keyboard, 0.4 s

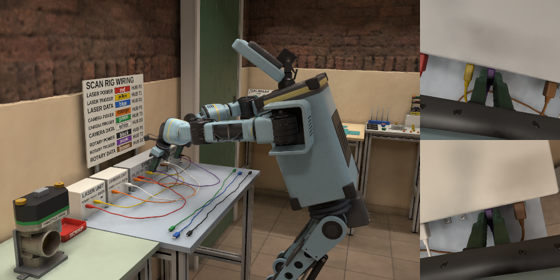R -169 573 2081, -37 92 15, 37 -1 93, 12. L -264 573 1836, -37 92 14, 36 1 93, 12. Base. Camera 1454, 0 23 97, 100 -1 0

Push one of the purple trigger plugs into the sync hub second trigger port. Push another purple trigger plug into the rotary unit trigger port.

R> d13 s6 x12 L> d13 s5 x12 B 1 0 0.0
